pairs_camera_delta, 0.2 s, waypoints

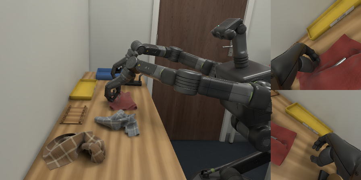R -101 -69 1338, -7 96 28, -100 -5 -8, 22, tips 15 28 124, 23 65 125, 6 65 125, -10 41 66, -21 39 59. L -119 52 1142, -8 95 32, 100 5 8, 0, tips 16 -47 121, 22 -52 124, 7 -50 123, -10 -41 60, -22 -41 54. Base. Camera 1231, 6 -95 -32

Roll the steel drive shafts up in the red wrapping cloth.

R: position x=+0 y=+0 z=+0 rotation rx=+0.2 ry=+0.2 rz=-0.5 thumb thumb_x=+0 thumb_y=+0 thumb_z=+0 middle middle_x=+0 middle_y=+0 middle_z=+0 ring ring_x=+0 ring_y=+0 ring_z=+0 little little_x=+0 little_y=+0 little_z=+0 | L: position x=+0 y=+0 z=+0 rotation rx=-0.1 ry=+0.0 rz=-0.1 grip=+1 thumb thumb_x=+3 thumb_y=-23 thumb_z=-13 index index_x=-2 index_y=+13 index_z=-6 middle middle_x=-3 middle_y=+11 middle_z=-7 ring ring_x=+0 ring_y=-1 ring_z=-3 little little_x=+0 little_y=+0 little_z=-1 | base forward=+1 left=-1 turn_left=+0.0
